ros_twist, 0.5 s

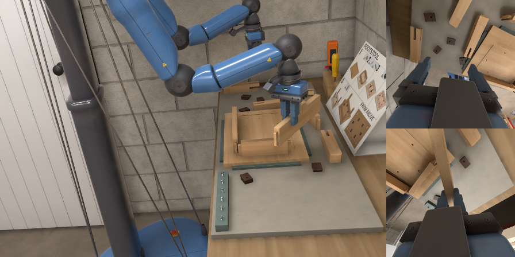R 525 -293 199, 0 -1 -100, 70 -71 0, 17. L 552 274 220, 0 0 -100, 0 -100 0, 94. Base. Camera 197 -1365 753, 3 90 -44, 99 -10 -13

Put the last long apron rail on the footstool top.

right_twist: {linear: {x: 0.069, y: 0.257, z: -0.047}, angular: {x: 0.00, y: 0.01, z: 0.94}}
right_gripper: {position: 0.000}
left_twist: {linear: {x: 0.000, y: 0.000, z: 0.000}, angular: {x: 0.00, y: 0.00, z: 0.00}}
left_gripper: {position: 0.094}
cmd_vel: {linear: {x: 0.000, y: 0.000}, angular: {z: 0.000}}
